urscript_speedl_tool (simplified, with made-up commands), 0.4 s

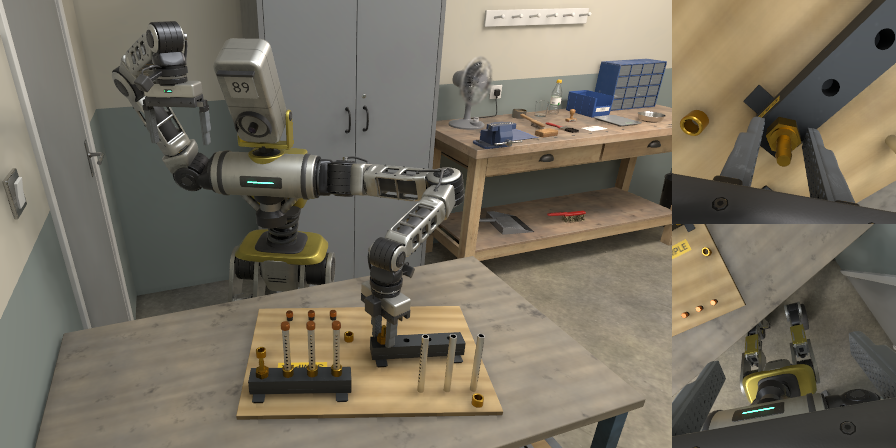R -347 297 1062, 0 100 0, -99 0 15, 110. L 102 702 881, 0 100 0, 58 0 -81, 35. Base. Camera 770, 0 43 90, 100 1 0

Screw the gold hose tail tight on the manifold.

right: speedl(in_tool([0.000, 0.000, 0.000, 0.00, 0.00, 0.00]), a=5)
right: rq_move(0)
left: speedl(in_tool([0.001, 0.000, 0.000, -0.01, 0.00, -2.10]), a=5)
left: rq_move(173)
set_base([0.000, 0.000, 0.000])
